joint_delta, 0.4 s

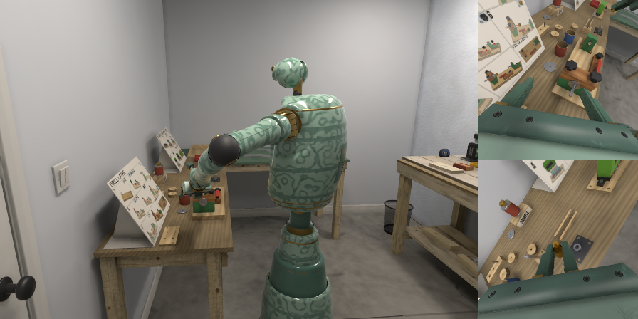R joints 66 56 -81 92 48 -53 -83, 607 -355 150, 72 -5 -70, -32 -91 -27, 17. L joints 80 76 -114 119 61 -7 -170, 423 239 147, 53 -61 -59, -75 -66 1, 93. Torso joints 438. Base. Camera -234 1346 619, 36 -90 -24, -93 -37 -1

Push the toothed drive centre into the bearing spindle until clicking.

R508465519586618414608483 L653351271452409643516517 T499 B500500500
